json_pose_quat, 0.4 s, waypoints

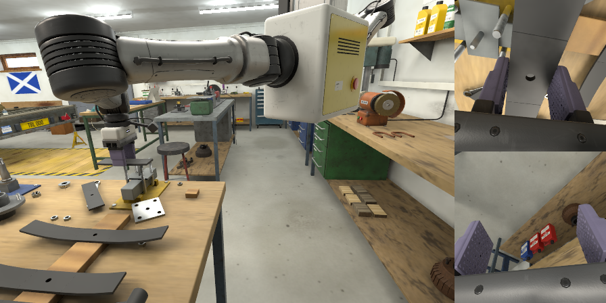R 275 -415 336, 0 0 -100, 0 -100 0, 94. L 351 487 162, 0 0 -100, -63 78 0, 45. Base. Camera -347 710 383, 70 -65 -30, -69 -72 -4
{"right": {"position": [0.275, -0.415, 0.336], "rotation": [0.001, 1.000, 0.000, 0.000], "gripper": 0.094}, "left": {"position": [0.351, 0.487, 0.162], "rotation": [0.002, -0.335, 0.942, 0.001], "gripper": 0.045}, "base": [0.000, 0.000, 0.000]}

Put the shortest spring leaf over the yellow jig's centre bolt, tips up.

{"right": {"rotation": [0.000, 1.000, 0.000, 0.000]}, "left": {"position": [0.394, 0.433, 0.159], "rotation": [0.002, -0.334, 0.943, 0.000], "gripper": 0.035}}
